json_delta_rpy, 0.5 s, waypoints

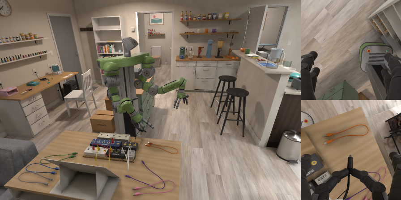R 498 -176 1022, 25 37 -89, 91 22 35, 126, tips 18 -83 142, 18 82 143, -18 6 144, -18 -11 146. L 362 386 990, 0 0 -100, 0 -100 0, 126, tips 18 74 147, 18 -74 147, -18 -74 147, -18 74 147. Base. Camera 1397 -765 1775, -73 54 -43, 61 79 -4

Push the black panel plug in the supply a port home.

{"right": {"position": {"x": -82.8, "y": -17.6, "z": -50.4}, "rotation": {"roll": -35.8, "pitch": 0.3, "yaw": 13.2}, "thumb": {"thumb_x": 0.0, "thumb_y": 0.1, "thumb_z": -0.1}, "index": {"index_x": 0.0, "index_y": 0.0, "index_z": -0.4}, "middle": {"middle_x": 0.0, "middle_y": -13.6, "middle_z": -6.5}, "ring": {"ring_x": 0.0, "ring_y": 17.9, "ring_z": -9.5}}, "left": {"position": {"x": 0.5, "y": -0.7, "z": 0.7}, "rotation": {"roll": 0.0, "pitch": -0.1, "yaw": -0.1}}, "base": {"forward": 0.1, "left": 0.0, "turn_left": 0.0}}
